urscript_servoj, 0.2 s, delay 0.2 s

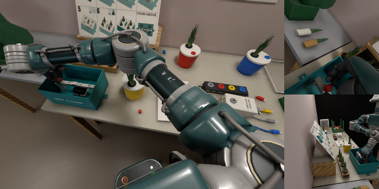R joints 86 -7 -92 67 51 -81 85, 612 198 108, -1 1 -100, 99 -12 -1, 20, tips 15 29 125, 24 64 126, 7 64 125, -10 41 63, -22 40 57. Torso joints 668. Base. Head -22 57. Camera 119 -26 555, 50 -20 -84, -37 -93 0
servoj([1.5036, -0.1146, -1.6124, 1.1686, 0.8833, -1.4207, 1.4760])
rq_move(203)
set_thumb([0.015, 0.029, 0.125])
set_index([0.024, 0.064, 0.126])
set_middle([0.007, 0.064, 0.125])
set_ring([-0.010, 0.041, 0.063])
set_little([-0.022, 0.040, 0.057])
set_torso([0.668])
set_base([0.000, 0.000, 0.0000])
set_head([-0.3790, 1.0010])

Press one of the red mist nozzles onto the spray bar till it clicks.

servoj([1.5264, -0.1190, -1.5883, 1.1563, 0.8996, -1.4429, 1.4578])
rq_move(222)
set_thumb([0.015, 0.034, 0.124])
set_index([0.024, 0.059, 0.126])
set_middle([0.007, 0.060, 0.125])
set_ring([-0.010, 0.040, 0.066])
set_little([-0.021, 0.039, 0.059])
set_base([0.000, 0.000, 0.0005])
set_head([-0.3780, 1.0011])
